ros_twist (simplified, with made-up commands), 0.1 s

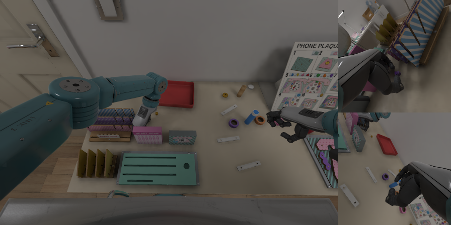R 343 -352 937, 0 0 -100, 87 50 0, 13, tips 18 27 106, 18 66 108, 6 44 74. L 430 112 784, -1 -1 -100, 87 -49 0, 13, tips 17 -27 106, 18 -67 108, 6 -43 74. Base. Head 0 57. Camera 125 0 1387, 54 0 -84, 0 -100 0

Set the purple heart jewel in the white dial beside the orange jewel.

right_twist: {linear: {x: 0.000, y: 0.000, z: 0.000}, angular: {x: 0.00, y: 0.00, z: 0.00}}
right_gripper: {position: 0.013}
right_thumb: {thumb_x: 0.000, thumb_y: 0.000, thumb_z: 0.000}
right_index: {index_x: 0.000, index_y: 0.000, index_z: 0.000}
right_middle: {middle_x: 0.000, middle_y: 0.000, middle_z: 0.000}
left_twist: {linear: {x: -0.001, y: 0.000, z: -0.008}, angular: {x: 0.00, y: 0.00, z: 0.00}}
left_gripper: {position: 0.013}
left_thumb: {thumb_x: 0.000, thumb_y: 0.000, thumb_z: 0.000}
left_index: {index_x: 0.000, index_y: 0.000, index_z: 0.000}
left_middle: {middle_x: 0.000, middle_y: 0.000, middle_z: 0.000}
cmd_vel: {linear: {x: 0.000, y: 0.000}, angular: {z: 0.00}}
head: {pan: 0.00, tilt: 0.00}
